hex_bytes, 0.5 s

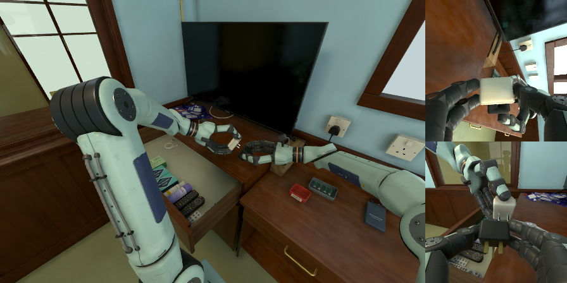R 152 459 564, -89 25 39, 43 12 90, 43, tips 0 -36 176, 15 29 178, -15 29 178. L 88 438 606, 89 44 14, 46 -88 -11, 54, tips 0 39 176, 15 -37 178, -15 -37 178. Camera 790, 0 58 81, 100 0 0

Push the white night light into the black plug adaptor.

800800800800800800D0580080080080080080080080080071F80C81D7FA7DF808BE8800800800800800800800800800
